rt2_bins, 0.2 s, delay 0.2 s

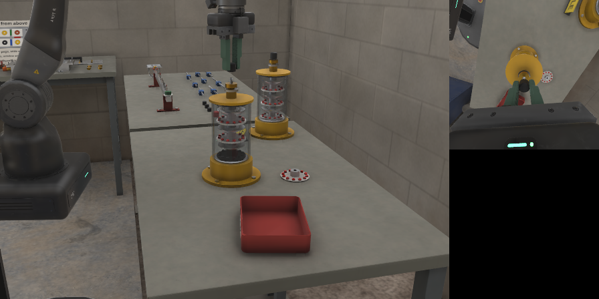R 568 8 294, 0 0 -100, 80 60 0, 20. Base. Camera 527 -1110 475, 2 94 -34, 100 -2 0

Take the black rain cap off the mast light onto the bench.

0 129 136 133 128 128 123 230 128 128 128
